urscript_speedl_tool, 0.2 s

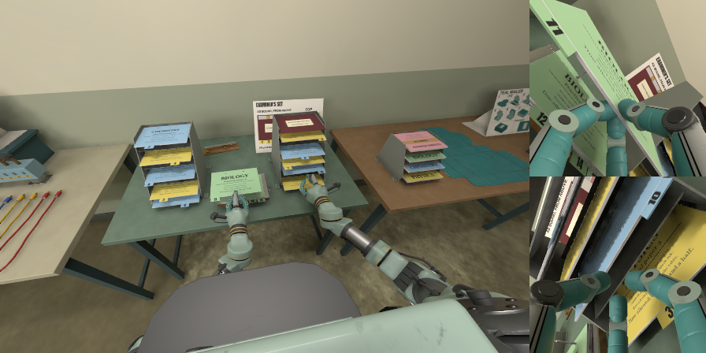R 202 620 554, -16 21 96, 3 98 -21, 17, tips 0 -16 146, 15 8 147, -14 9 146. L -119 586 440, -17 2 99, -1 -100 2, 0, tips 0 9 146, 5 -4 145, -5 -5 145. Base. Head -9 47. Camera 719, 0 73 68, 100 0 0

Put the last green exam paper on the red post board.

speedl(in_tool([0.000, 0.000, 0.000, 0.00, 0.00, 0.00]), a=5) # right
rq_move(225) # right
set_thumb([0.000, 0.000, 0.000]) # right
set_index([0.000, 0.000, 0.000]) # right
set_middle([0.000, 0.000, 0.000]) # right
speedl(in_tool([-0.057, -0.049, 0.014, 0.02, 0.00, 0.01]), a=5) # left
rq_move(180) # left
set_thumb([0.000, 0.000, 0.000]) # left
set_index([0.000, 0.000, 0.000]) # left
set_middle([0.000, 0.000, 0.000]) # left
set_base([0.000, 0.000, 0.00])
set_head([0.00, 0.00])
